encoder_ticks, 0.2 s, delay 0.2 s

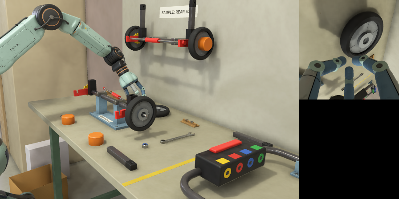R joints 0 32 83 -45 42 86, 629 -123 76, 32 -48 -81, 47 -67 58, 14, tips 0 -15 147, 13 7 147, -13 7 147. Torso joints 157. Base. Camera -119 -1193 422, 58 77 -25, 80 -60 2
2050,2407,2991,1532,2529,3029,14,0,-15,147,13,7,147,-13,7,147,157,0,0,2048

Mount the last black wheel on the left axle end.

2063,2414,2969,1578,2519,3073,13,0,-15,146,13,7,146,-13,7,146,157,0,0,2048
